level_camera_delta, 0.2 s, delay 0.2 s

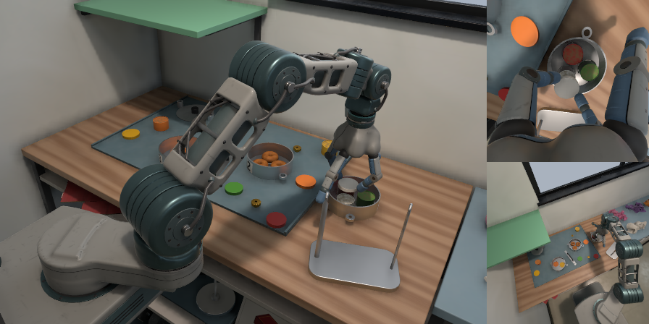R 269 575 808, 3 100 3, 70 0 -72, 44, tips 0 -31 157, 119 0 143, 0 32 158, -116 0 145. Base. Camera 667, 1 55 84, 100 -2 0

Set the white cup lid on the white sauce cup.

R500538500500500499485t500503499i499500500m500496499r500500500 B500500500
